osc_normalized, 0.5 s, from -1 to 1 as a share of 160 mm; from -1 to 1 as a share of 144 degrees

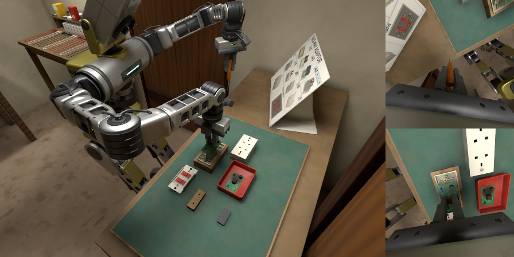R 434 -52 96, 0 0 -100, 99 -17 0, 13. L 399 240 236, 0 1 -100, -79 -62 -1, 15. Base. Camera 618 -555 668, -33 65 -68, 91 41 -5

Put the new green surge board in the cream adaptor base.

[0.006, -0.004, -0.171, -0.011, -0.017, -0.003, 1.00, 0.000, 0.000, 0.000, 0.000, 0.000, 0.000, 1.00, 0.000, 0.000, 0.000]
